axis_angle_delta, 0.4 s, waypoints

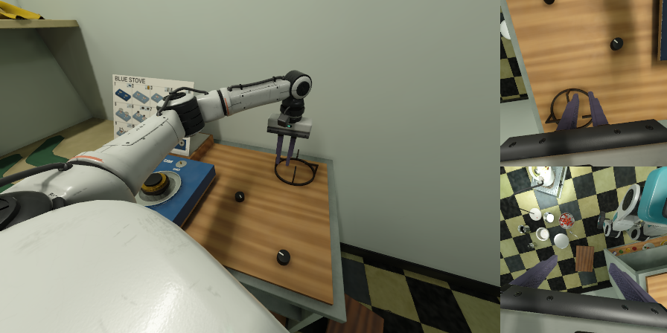R 220 -381 211, 0 0 -100, 0 100 0, 128. L 574 267 130, -1 1 -100, -38 92 1, 24. Base. Head 40 41. Camera 134 54 517, 57 48 -66, 64 -76 0

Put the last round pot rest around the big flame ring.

right position: 0.0 0.0 0.0; rotation: 0.87 0.46 0.20 0.1
left position: 3.2 -4.3 -2.2; rotation: -0.09 -0.98 -0.16 0.5
base: 0.0 0.0 0.0
